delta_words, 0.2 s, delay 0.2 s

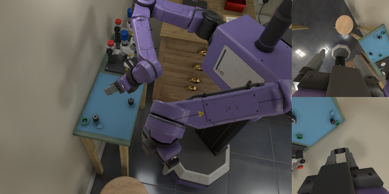R -95 736 524, -69 72 10, -45 -32 -84, 32. L 69 607 215, 0 100 0, -53 0 85, 94. Camera 1012, 5 83 55, 100 -6 0

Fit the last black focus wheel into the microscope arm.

R left 7 up 10 away 113 tipnear 11 cw 11 tipright 9 close 32 L away 1 tipaway 0
